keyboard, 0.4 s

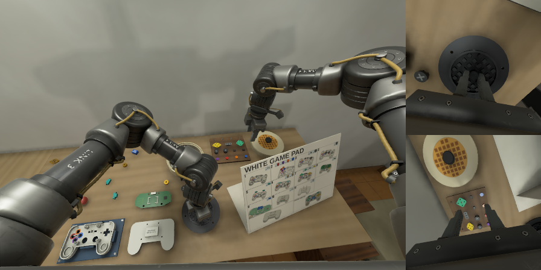R 216 544 472, 0 100 0, 7 0 -100, 50. L -23 672 177, 0 100 0, 38 0 -92, 21. Base. Camera 700, -1 76 65, 100 2 0

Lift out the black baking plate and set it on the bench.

L> f1 s1 z13
